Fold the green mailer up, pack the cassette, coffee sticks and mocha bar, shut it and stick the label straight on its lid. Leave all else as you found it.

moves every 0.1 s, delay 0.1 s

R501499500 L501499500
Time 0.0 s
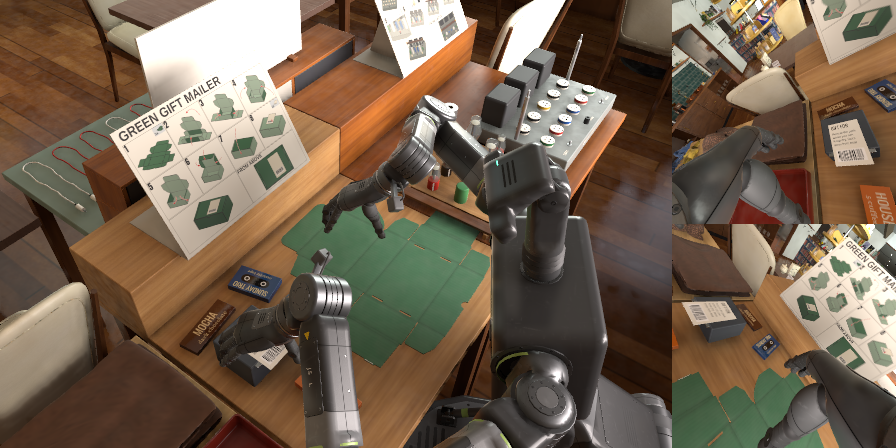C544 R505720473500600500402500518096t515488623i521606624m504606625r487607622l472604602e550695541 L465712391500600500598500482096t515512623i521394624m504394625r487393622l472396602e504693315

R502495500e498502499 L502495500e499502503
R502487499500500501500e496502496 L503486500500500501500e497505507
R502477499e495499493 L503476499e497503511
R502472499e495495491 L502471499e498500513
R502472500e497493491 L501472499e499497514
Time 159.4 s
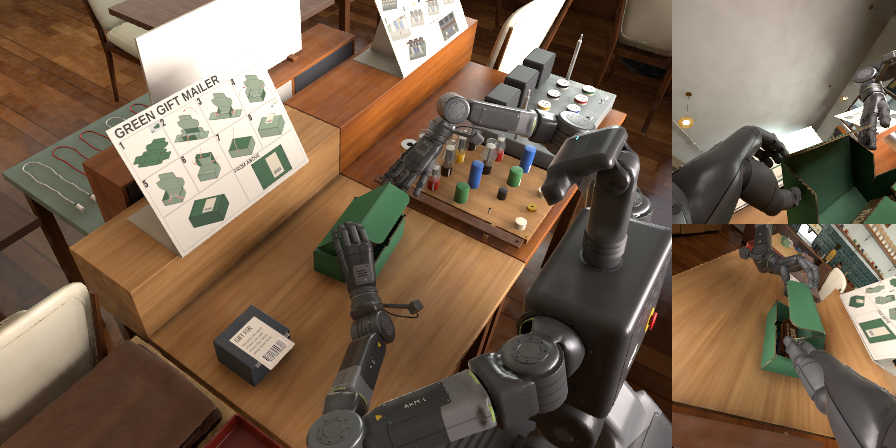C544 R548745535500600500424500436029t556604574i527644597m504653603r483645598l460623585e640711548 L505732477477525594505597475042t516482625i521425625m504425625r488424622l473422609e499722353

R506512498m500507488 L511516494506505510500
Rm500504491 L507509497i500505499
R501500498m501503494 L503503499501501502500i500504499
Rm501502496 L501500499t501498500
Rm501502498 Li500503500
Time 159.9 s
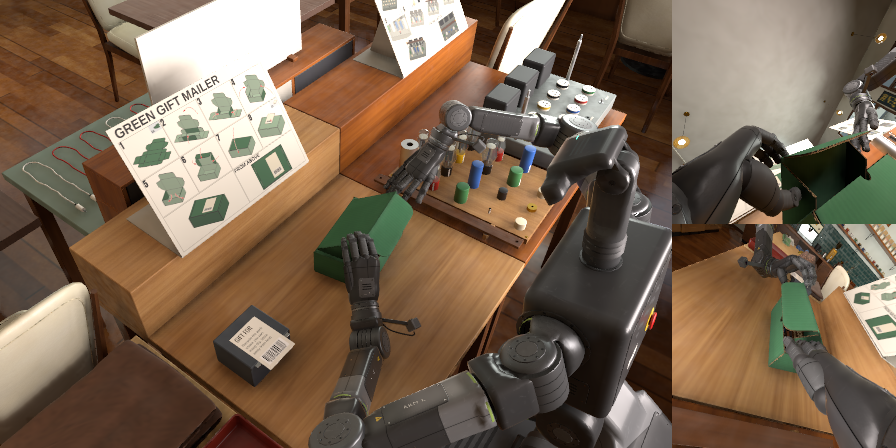C544 R550750535500600500423500436031t556604574i527644597m503657594r483645598l460623585e643713548 L509737475479517596493598481042t516483625i521427625m504425625r488424622l473422609e500726353

Rm502502499 Li500502500
Rm502501500
R505499508500499500500m502501501
R511501522500498500500 Li500502500
R504497528494500497500m502500501
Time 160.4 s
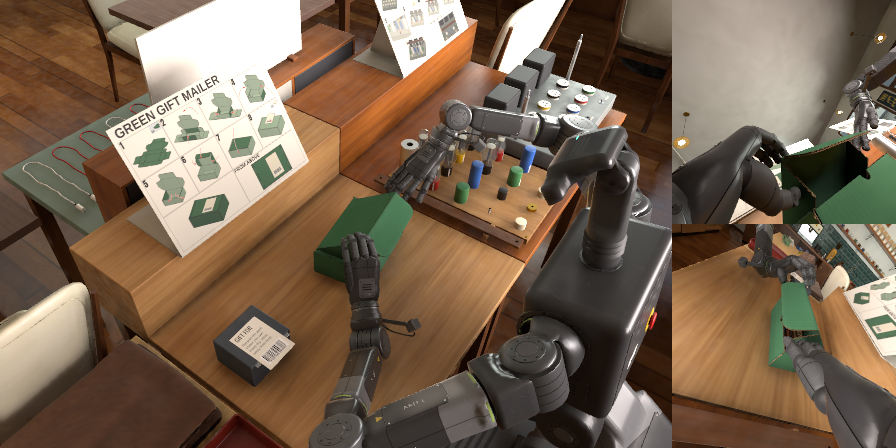C544 R551750536500600500424500435031t556604574i527644597m505657596r483645598l460623585e643713548 L509737475479517596493598481042t516482625i521426625m504425625r488424622l473422609e500726353

R487491522485503492500m500499502 Li500501500
R469485511477506487500m499497505 Lt501498500
R460482504474507485500m499497505e429492492
R459481499475508484500m499497504
R461482495477507486500 Lt500499499
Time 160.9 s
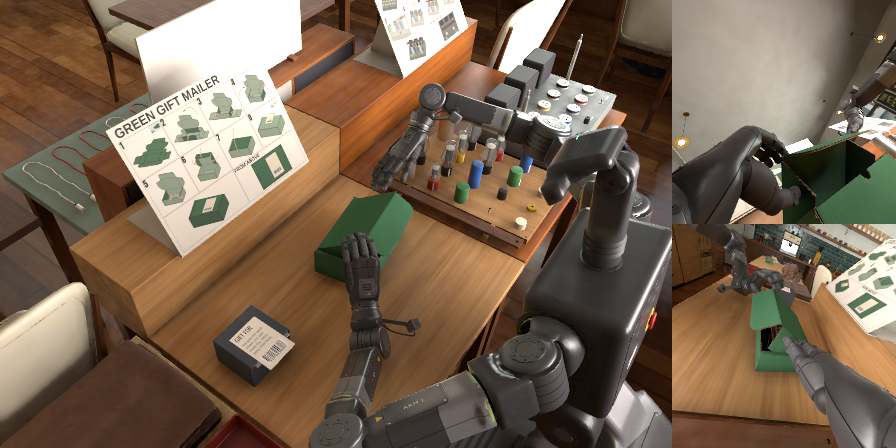C544 R541744543516594470419495441030t556604574i527644597m505655600r483645598l460623585e626712547 L509737475479517596493598481041t516481625i521425626m504425625r488424622l473422609e500726353

R464485491480506487500m500499501
R470494478486504492500 Lt499500499
R476504463
R481512454499501499500
R483514453e504514500 Lt500500501i500501499
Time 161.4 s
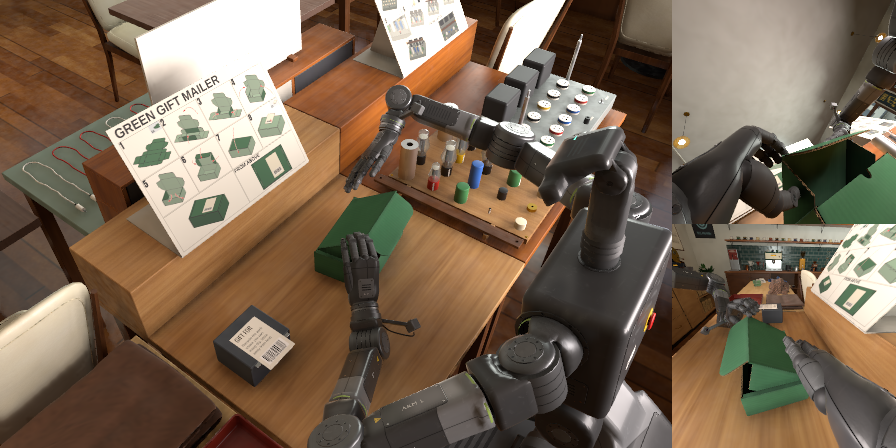C544 R526741532526581447414494449029t556604574i527644597m505654602r483645598l460623585e601711538 L508737475479517596493598481042t515482624i521425626m504425625r488424622l473422609e500726353

R492517464501501502500 L500494490
R503520478502501505500 L498487478
R509515491502501505500 L495482470498499497500t501499500e507480468
L493482471495498493500t501500500
L492483481490496488500i500499501
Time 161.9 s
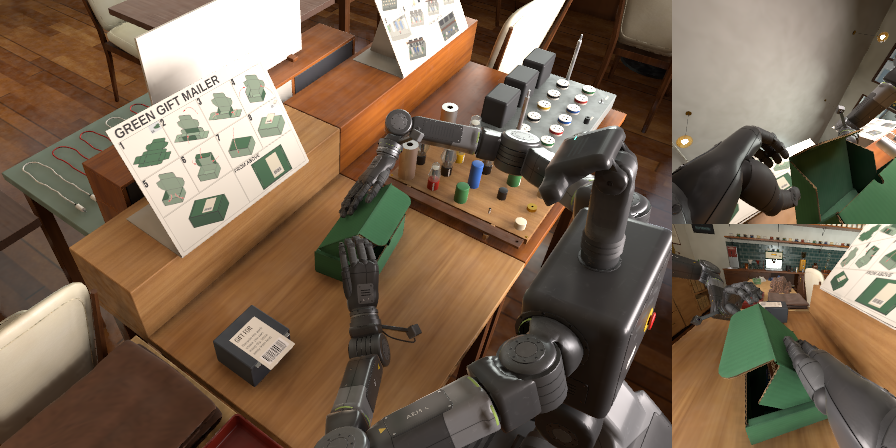C544 R524749519522583449414492449029t556604574i527644596m505653602r483645598l460623585e607718540 L507733467478519596495598479041t515482624i521425625m504425625r488424622l473422609e501722346

L495484493486495483500
L499483503484494481500
Rt499500501 L502485506483494480500e496475502
L502485506483493480500e492463509
L502486506483493479500e491453514
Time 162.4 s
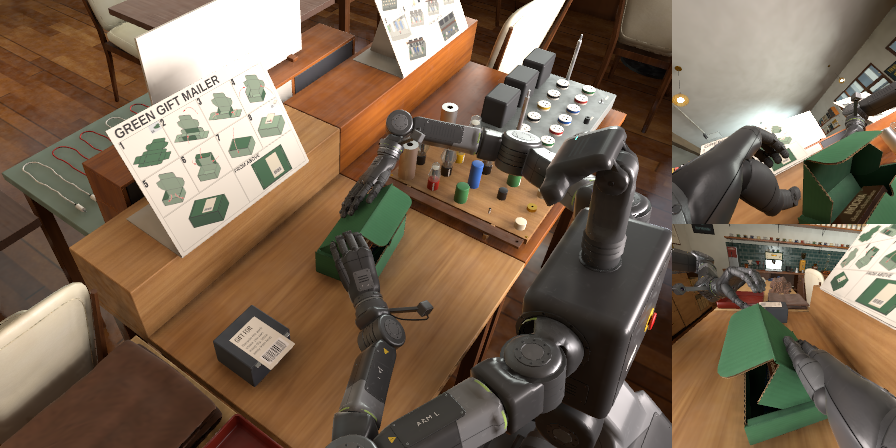C544 R524749519522583448414491449029t556604574i527644596m505653602r483645598l460623585e608718540 L505727465480547586525587458042t515482624i521424626m504425625r488424622l473422609e503713338

Rt500499501 L504487508482491479500e490445521
Re499502500 L506487510481489479500e493435532
Rt499499501 L510487514480485483500e496427547
L518486519481478490500
L527488525482473498500
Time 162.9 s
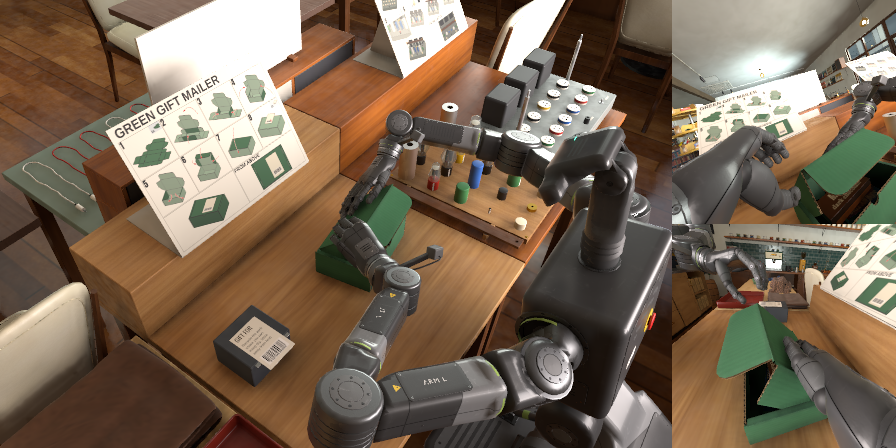C544 R524749519522583449414492449030t556604574i527644597m505653602r483645598l460623585e608718540 L508722469486574565558560445042t515482624i521424626m504425625r488424622l473422609e500686350

Rt502499501 L533492530484471505500
Rt503499501 L534494534486472509500e531457621
L531499539490478510500e537475607
Rt498500501 L527502544493485510500e538492589
Rt497501501 L522506547496490509500e537504575
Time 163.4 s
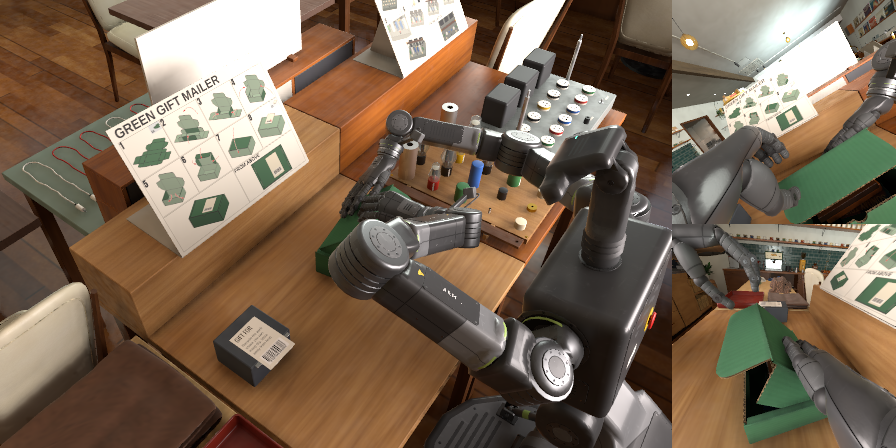C544 R525749519522583448414492449030t557603575i527644597m505653602r483645598l460623585e608718540 L520720484457583535574555460042t515482624i521424626m504425625r488424622l473422609e508662400

L520508545496492509500
L513506530498495506500
L507502513
Rt499500500 L500499501
hold
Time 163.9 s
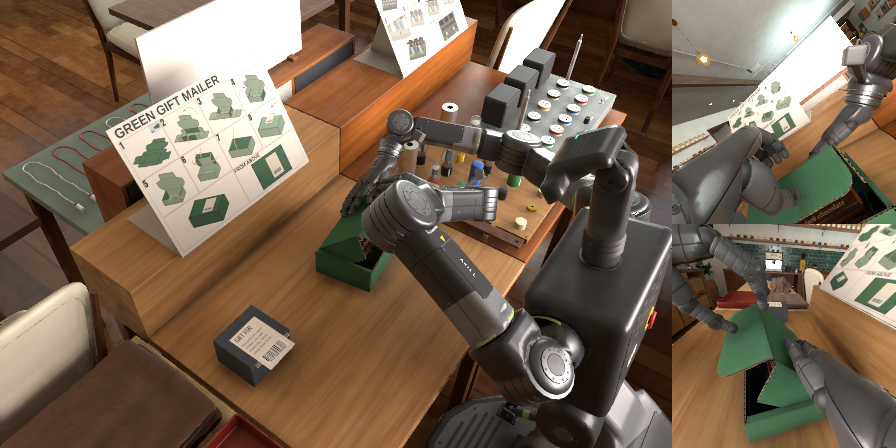C544 R525749520522583448414491449029t555604575i527644597m505653602r483645598l460623585e608718540 L526723499446580527571560464042t515482624i521424626m504425625r488424622l473422609e521664425

hold
Rt501500500
Rt500501500 L501500499
R502499499t501500500 L500507499
R502500498501500501500 L499515499
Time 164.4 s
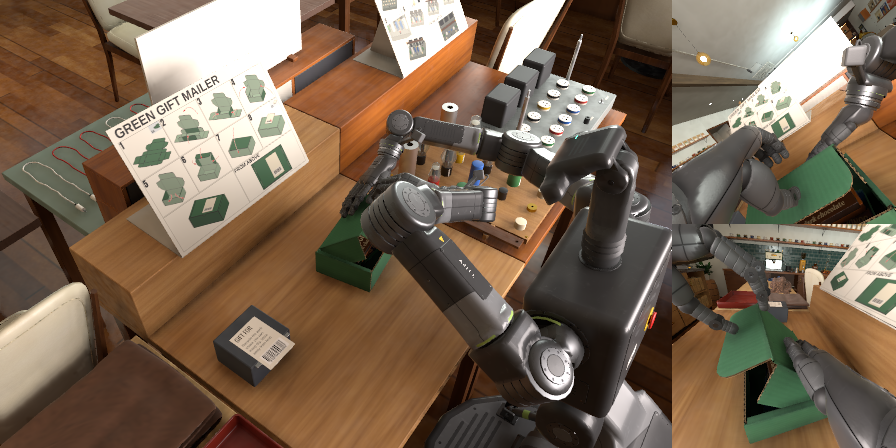C544 R525749519522583448414491449029t554604574i527644597m505653602r483645598l460623585e608718540 L526723499446580527571560464042t515482624i521424626m504425625r488424622l473422609e521664425

R503500498 L496521501e494518507
Rt502499500 L492521504t499501500e493519506
R502499498500500501500 L489520505e491523505
R502500497t501500500 L489519504e491519503
R502502498502500504500t499500500 L493517502500500501500e493518503
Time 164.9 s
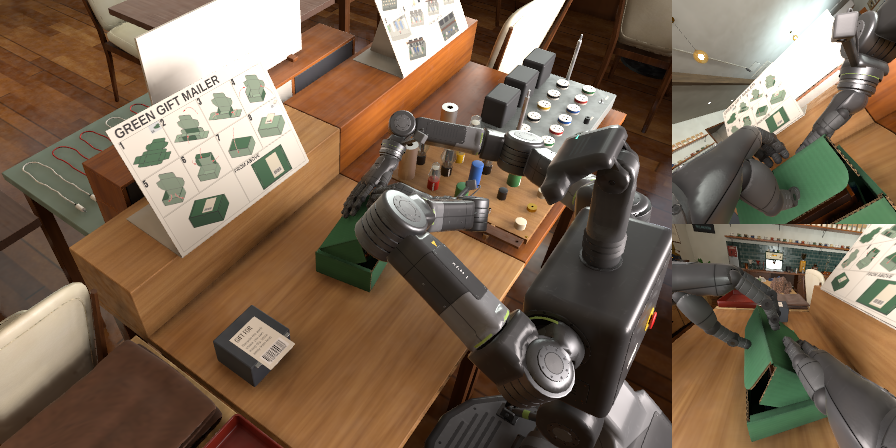C544 R526749519521583449414490449030t556604574i527644596m505654602r483645598l460623585e609719540 L523732500447580527572560464042t515482624i521424626m504425625r488424622l473422609e519671428

R502504498504500507500 L497515500501500502500e495517504
R502507498505500509500t498501500 L500514499e496519505
R502508498505500509500t494502500 L501514498502500503500e496519505
R501508498505500509500t498501500 L502513498503500505500t501500500e498520507
R501507499505500509500t501500500i500499501m500499501 L503512497503500505500e499520507
